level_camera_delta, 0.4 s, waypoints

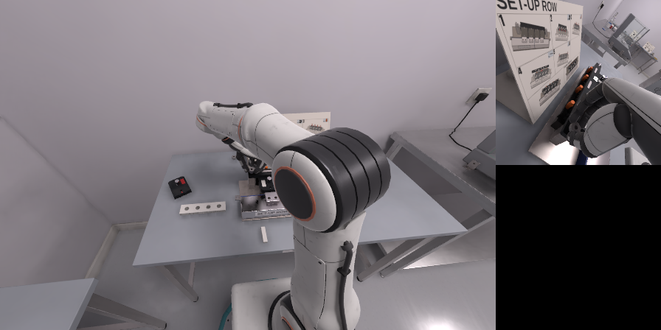R 16 500 534, 0 100 2, 99 0 16, 15, tips 22 48 176, 34 84 177, 8 84 178, -14 61 80, -31 59 72. Base. Head -6 42. Camera 1457, 0 67 74, 100 0 0

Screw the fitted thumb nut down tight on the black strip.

R502500500498599500486t501529489i497487495m500487494r500500500l501500500 B500500500
